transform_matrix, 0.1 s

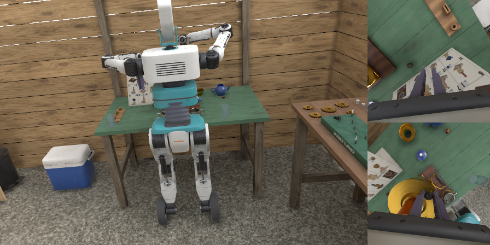R 383 -77 1021, 0 0 -100, -74 -67 0, 27. L 540 300 898, 0 0 -100, 50 86 0, 19. Base. Camera -1606 -114 1619, 89 4 -45, 0 -100 -10
right matrix: 0.669 -0.743 0.000 0.383 -0.743 -0.669 0.001 -0.077 -0.001 -0.001 -1.000 1.021; gripper: 0.027
left matrix: -0.864 0.503 -0.002 0.540 0.503 0.864 -0.002 0.300 0.001 -0.003 -1.000 0.898; gripper: 0.019
base: 0.000 0.000 0.000

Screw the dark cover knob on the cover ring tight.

right gripper: 0.042
left matrix: -0.864 0.503 -0.002 0.540 0.503 0.864 -0.002 0.300 0.001 -0.003 -1.000 0.897
